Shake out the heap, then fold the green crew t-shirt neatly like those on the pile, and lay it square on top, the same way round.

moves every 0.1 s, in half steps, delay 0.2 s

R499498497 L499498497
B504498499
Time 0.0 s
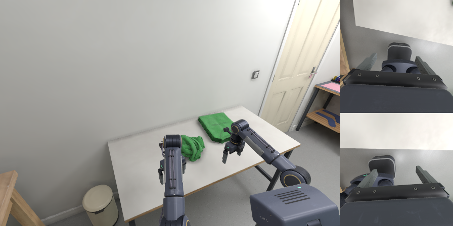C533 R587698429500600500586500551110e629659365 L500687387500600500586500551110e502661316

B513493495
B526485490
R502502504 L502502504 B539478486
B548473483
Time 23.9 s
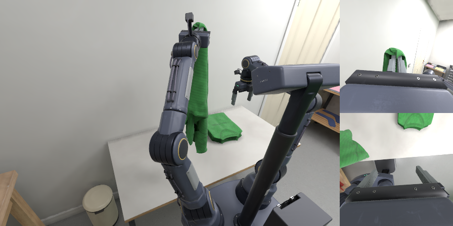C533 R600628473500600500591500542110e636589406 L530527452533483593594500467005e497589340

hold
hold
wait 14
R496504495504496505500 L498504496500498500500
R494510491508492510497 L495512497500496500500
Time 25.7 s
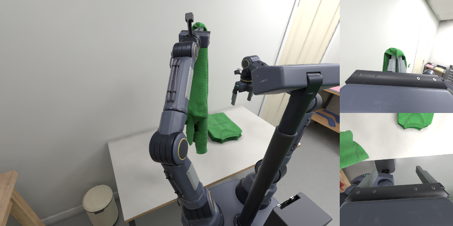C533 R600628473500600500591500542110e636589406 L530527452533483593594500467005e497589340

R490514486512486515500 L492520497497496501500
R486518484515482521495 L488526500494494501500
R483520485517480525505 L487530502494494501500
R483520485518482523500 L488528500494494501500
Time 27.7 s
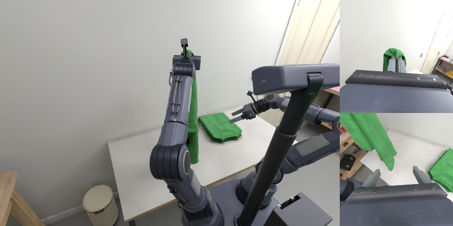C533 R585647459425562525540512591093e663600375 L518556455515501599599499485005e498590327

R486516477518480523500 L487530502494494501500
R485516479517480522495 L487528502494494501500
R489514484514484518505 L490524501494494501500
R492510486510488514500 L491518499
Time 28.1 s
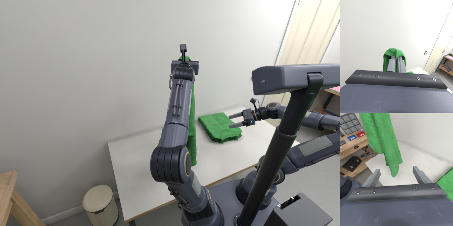C533 R582651455413545520525505597093e671605377 L516562455510506599599500490005e499590326

hold
hold
hold
hold
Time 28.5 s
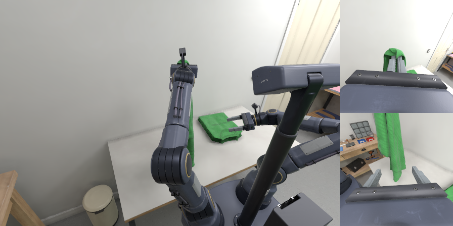C533 R580653452407534515516500599088e676610381 L514567456508508599600500492005e499590325

hold
hold
hold
hold
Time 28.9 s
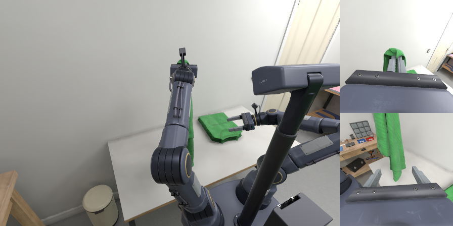C533 R580653452407534515517500599088e676610381 L514566456508508599600500492005e499590325

R499498497 L498500499
hold
hold
hold
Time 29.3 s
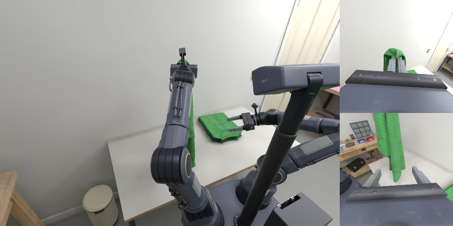C533 R580653452407534515517500599088e676610381 L514566456508508599600500492005e499590325

hold
hold
hold
hold
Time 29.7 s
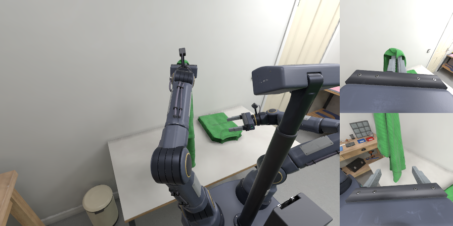C533 R580653452407534515517500599088e676610381 L514567456508508599600500492005e499590325

hold
R499500497
hold
hold
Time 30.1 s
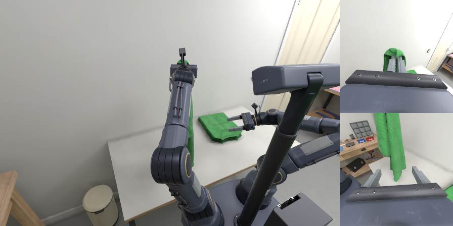C533 R580653452407534515517500599088e676610381 L514567456508508599600500492005e499590325

L492496497500496500500
R500500500 L479494499500490500500
R500502500501498498500 L462492500500484500500
R499504502500498496500 L448490501500478500500
R499506502 L441488501500474500500
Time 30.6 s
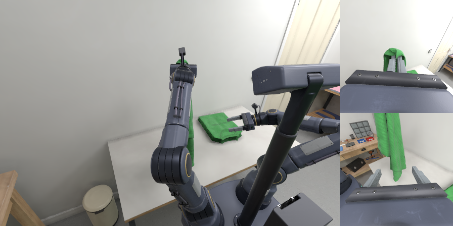C533 R580654452407534516517500599088e676610381 L512566456505508600600500495005e499590325

R501508503500500496500 L439490500500472500500
R501508503499500494500 L439490500502472501500
R501506503499498494500 L440490498502472501500
R500508504 L438490497501470498500
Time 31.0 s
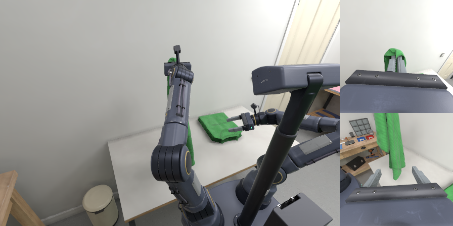C533 R580655453408537515516500599088e675608382 L501564457488509599599500512005e499590327

R500508504499498497500 L441492496501472498500
R500508504500500496500 L443492497502472501500
R500508504499500494500 L444492496502472501500
R500508504499500494500 L442494495500472500500
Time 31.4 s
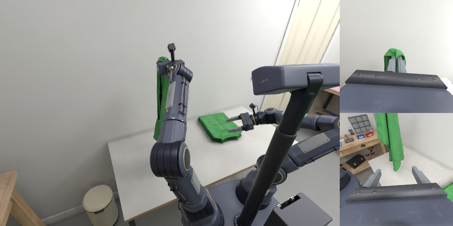C533 R580657454409540513514500599088e673607384 L489563457469509595595500532005e498589330

R500508504500498496500 L442496495500472500500
R500510504500498496500 L445496494500472500500
R500510504 L445496494502472501500
R500510504500500496500 L446496492502472501500
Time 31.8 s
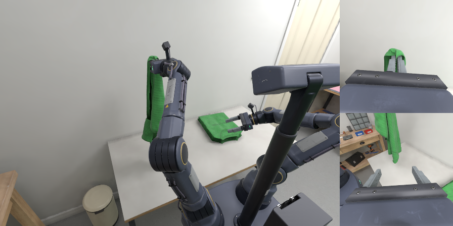C533 R580659455411543513514500599088e671605386 L477562456451509587587500549005e497589334

R500510504499500494503 L447498491500472500500
R500510504499498494500 L447498491500472500500
R500510504500498496495 L449498492500472500500
R500510504500498496500 L447500491500472500500
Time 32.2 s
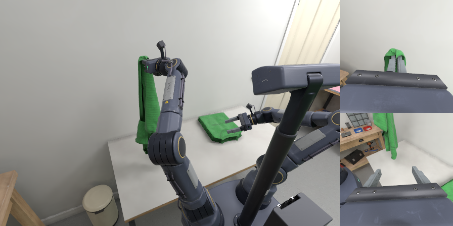C533 R580661457412546512513500599088e669603388 L465562455435509575575500566005e496589340

R500510507500498496492 L450500490500472500500
R499510506500498496500 L448500489500472500500
R499512506499498494497 L450502490500472500500
R499512506 L451504488502472501500
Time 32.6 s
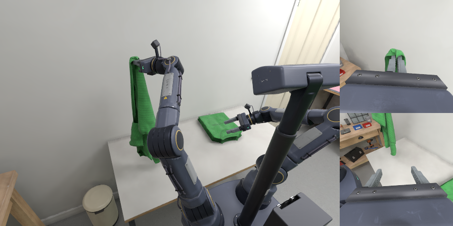C533 R580663459413549511512500599080e666601391 L454562454421509561561500579005e495589347

R500512507500498496497 L452504487503472499500
R500512507500498496500 L452504487500472500500
R497514508499498494497 L453506485500472500500
R497516508499498494500 L455508486500474500500
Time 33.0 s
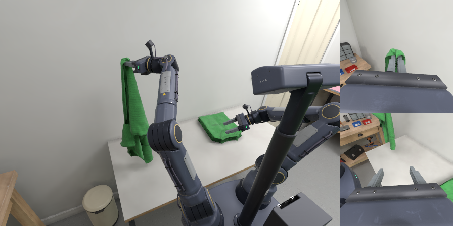C533 R580666460415551509510500599074e662599394 L444563452411509545545500589005e494590355

R497514508500498496497 L455506486500472500500
R499514509500498496500e484494518 L455506486500472500500
R499514509500498496500e487496520 L456508487500472500500
R499512506500498496500e496500518 L462508486500476500500
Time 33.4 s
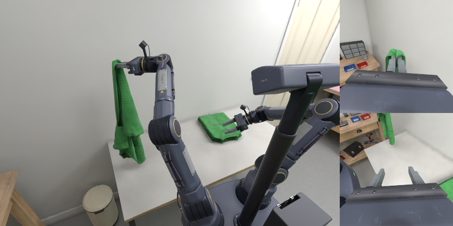C533 R579669463416554507509500600068e658597398 L434564450404510526526500596005e493592364

R498510503 L472506488500482500500
R499506502499500497500 L485502490500488500500
R501502498499500497503 L494500494
hold
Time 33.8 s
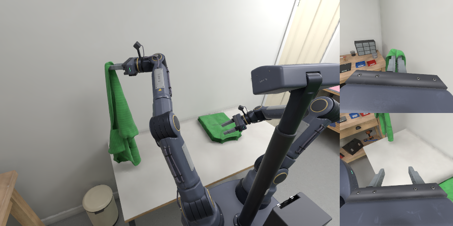C533 R578672465418557506507500600068e657597402 L426566448401510510510500600005e493595373

R501498498
hold
R501498498500500500503
R499498497500500500495
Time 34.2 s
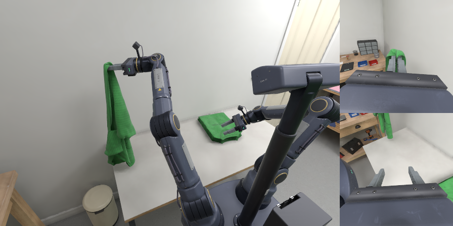C533 R579673465419558506507500600069e657597402 L425567448401510507507501600005e493596374

hold
hold
hold
hold
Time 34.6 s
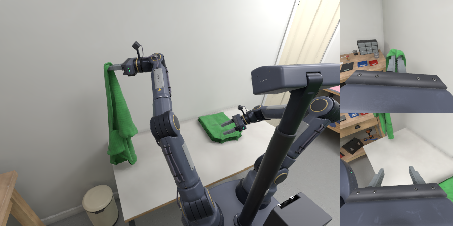C533 R578673465419558506507500600066e657597403 L425567448401510507508501600005e493596374

hold
R502498497
L500498496
R502498497
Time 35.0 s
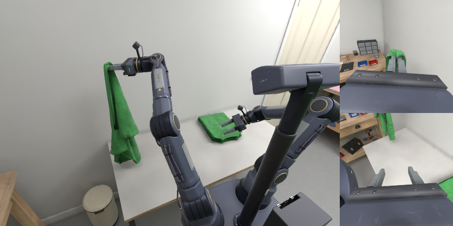C533 R578673465419558506507500600066e657597403 L425567448401510508508501600005e493596374

hold
hold
hold
hold
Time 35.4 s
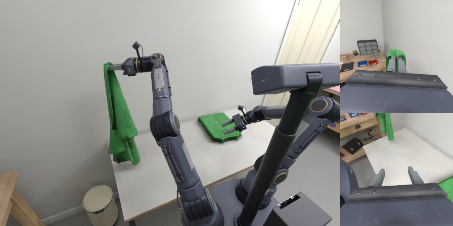C533 R579673465419558506507500600066e657597402 L425567448401510508508501600005e493596374

R500498496
hold
hold
hold
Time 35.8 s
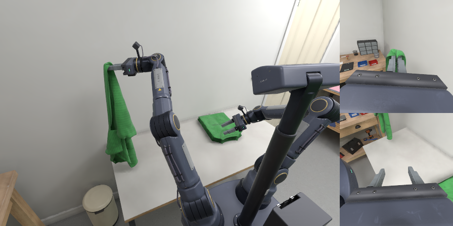C533 R579673465419558506507500600066e657597402 L425567448401510508508501600005e493596374

hold
hold
hold
hold
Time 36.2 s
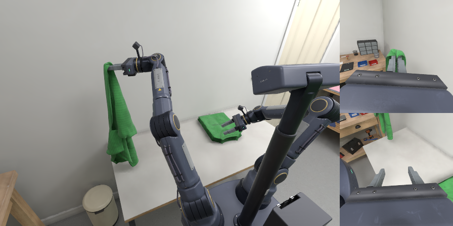C533 R579673465419558506507500600066e657597402 L425567448401510508508501600005e493596374

hold
hold
hold
hold
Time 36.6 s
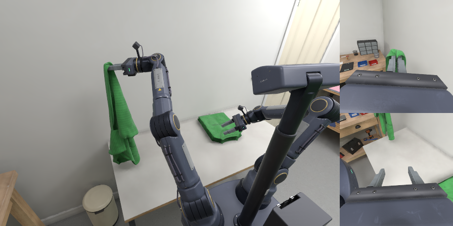C533 R579673465419558506507500600066e657597402 L425567448401510508508501600005e493596374

hold
hold
hold
hold
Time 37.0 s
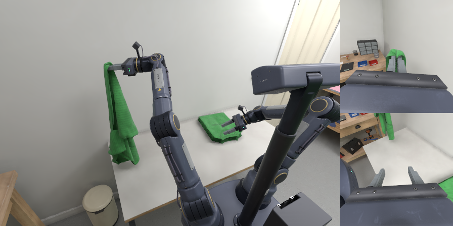C533 R579673465419558506507500600066e657597402 L425567448401510508508501600005e493596374

hold
hold
hold
hold
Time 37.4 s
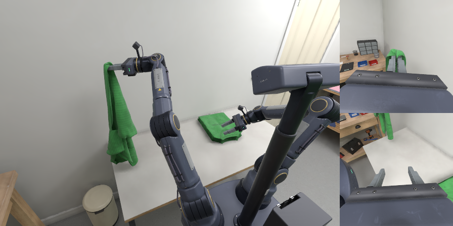C533 R579673465419558506507500600066e657597402 L425567448401510508508501600005e493596374

hold
hold
hold
hold
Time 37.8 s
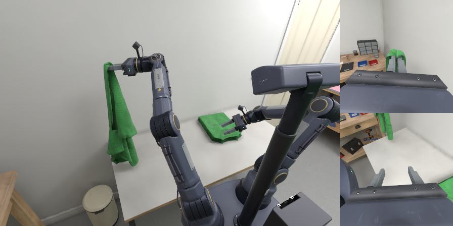C533 R579673465419558506507500600066e657597402 L425567448401510508508501600005e493596374

hold
hold
hold
hold
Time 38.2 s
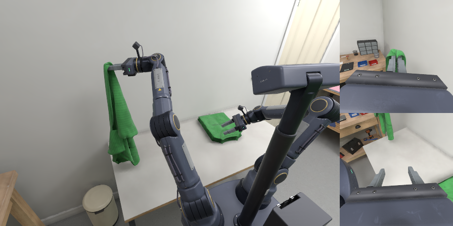C533 R579673465419558506507500600066e657597402 L425567448401510508508501600005e493596374

L509512494501498498500
L517526492500496493500
L528544489501492487500
L536556487502490482500
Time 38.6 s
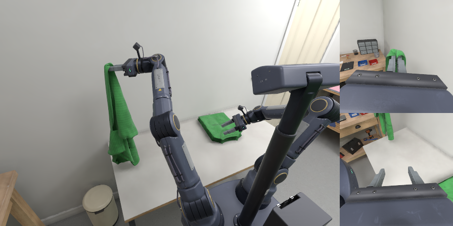C533 R579673465419558506507500600066e657597402 L426569447401511507507500600005e493596373

R501498498 L541562488500490481500
L542562486500490481500
L542560489500490481500e498504503
L542560489501490479500
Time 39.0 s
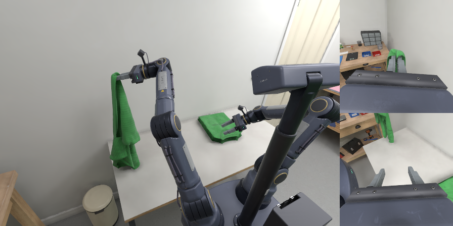C533 R579673465419558506507500600066e657597402 L433580446403523501501500600005e494595372

L542560489499490478500
L545560488500490481500
L549560490500492481500
L549558490502492482500
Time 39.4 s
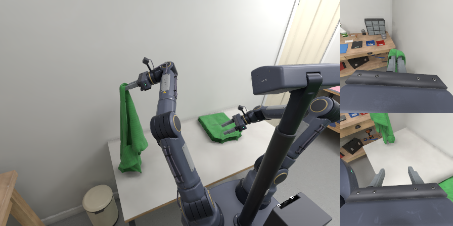C533 R579673465419558506507500600066e657597402 L442593444407537495494500600005e494595372

L547554492502492482500
L549556493503492483500
L548554495503494483500e515496502
L550552496503494483500e523492500
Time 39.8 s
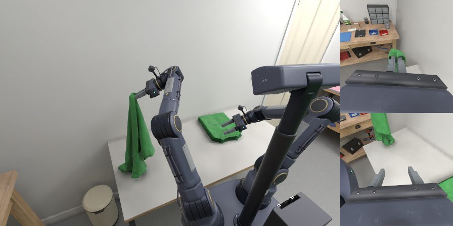C533 R579673465419558506507500600066e657597402 L453605443413548490489500599005e495595372

L553550495503494483500e521492504
L553552495502494485500e520494505
L553552495501494484500e520496505
L554548496502494482500e522496507
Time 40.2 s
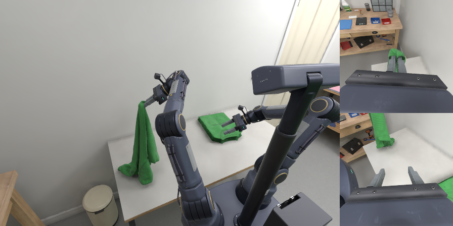C533 R579673465419558506507500600066e657597402 L463617442419558488485499599005e498593372

L554546496503492483500
L555546494503492483500
L558548494503494483500
L558544494503494483500
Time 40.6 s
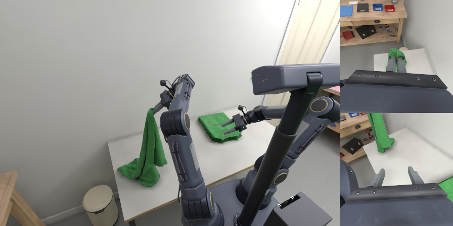C533 R579673465419558506507500600066e657597402 L475627442427567485480500598005e502593374

L558542494504494486500
L560540495504494486500
L561540496504494486500
L561540496504494486500
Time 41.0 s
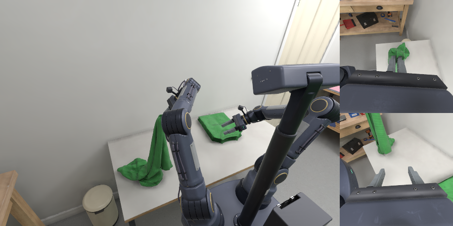C533 R579673465419558506507500600066e657597402 L487637441435574484476500597005e503593375

L563538494504494486500
L564536495504494486500
L564536495504494486500
L563534494504494486500
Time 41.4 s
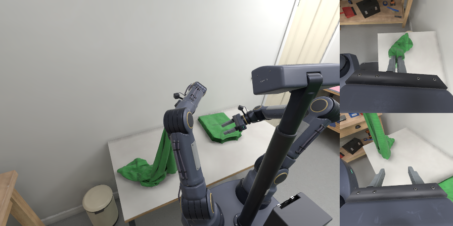C533 R579673465419558506507500600066e657597402 L500645441444581484472500596005e505593377

L553526495503496488500
L535516496503496492500
L519510496
L507502497501500498500
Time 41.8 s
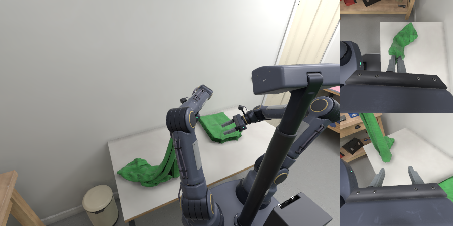C533 R579673465418558506507500600066e657597402 L512651441451586484469500595005e508594379

hold
hold
hold
hold
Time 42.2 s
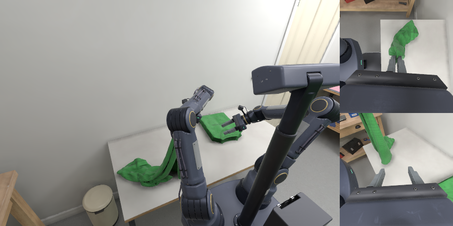C533 R579673465418558506507500600066e657597402 L514652441452586484468500595005e508594380

hold
hold
hold
L498500496
